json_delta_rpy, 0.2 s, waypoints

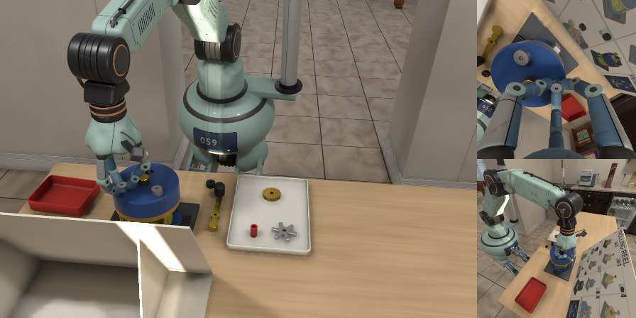R 598 -25 146, 0 -1 -100, 37 -93 1, 15, tips 0 -16 146, 12 9 146, -13 7 146. Base. Camera 1197 335 661, -80 -18 -57, -22 98 0

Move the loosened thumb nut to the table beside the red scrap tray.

{"arm": {"position": {"x": -0.2, "y": 1.0, "z": -0.1}, "rotation": {"roll": 0.1, "pitch": 0.5, "yaw": 29.5}, "grip": 0.00, "thumb": {"thumb_x": 0.0, "thumb_y": 8.8, "thumb_z": -4.1}, "index": {"index_x": -11.8, "index_y": -9.4, "index_z": -7.7}, "middle": {"middle_x": 13.3, "middle_y": -6.6, "middle_z": -7.7}}}
